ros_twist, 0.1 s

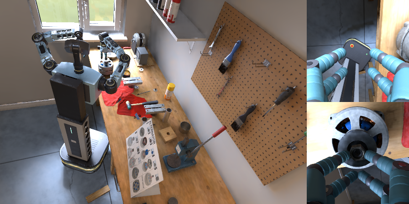R 500 11 165, -1 0 -100, -91 -41 0, 21, tips 18 -19 130, 19 18 130, -19 7 127, -19 -7 127. L 398 182 200, 2 2 -100, 51 -86 0, 36, tips 19 26 131, 19 -26 131, -19 -26 131, -19 25 131. Base. Camera -920 -617 1281, 69 3 -72, 24 -95 19

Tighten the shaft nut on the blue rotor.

right_twist: {linear: {x: 0.041, y: -0.005, z: -0.001}, angular: {x: 0.00, y: 0.01, z: -2.23}}
right_gripper: {position: 0.006}
right_thumb: {thumb_x: 0.000, thumb_y: 0.000, thumb_z: 0.000}
right_index: {index_x: 0.000, index_y: 0.000, index_z: 0.000}
right_middle: {middle_x: 0.000, middle_y: 0.000, middle_z: 0.000}
right_ring: {ring_x: 0.000, ring_y: 0.000, ring_z: 0.000}
left_twist: {linear: {x: 0.000, y: 0.000, z: 0.000}, angular: {x: 0.00, y: 0.00, z: 0.00}}
left_gripper: {position: 0.036}
left_thumb: {thumb_x: 0.000, thumb_y: 0.000, thumb_z: 0.000}
left_index: {index_x: 0.000, index_y: 0.000, index_z: 0.000}
left_middle: {middle_x: 0.000, middle_y: 0.000, middle_z: 0.000}
left_ring: {ring_x: 0.000, ring_y: 0.000, ring_z: 0.000}
cmd_vel: {linear: {x: 0.000, y: 0.000}, angular: {z: 0.00}}
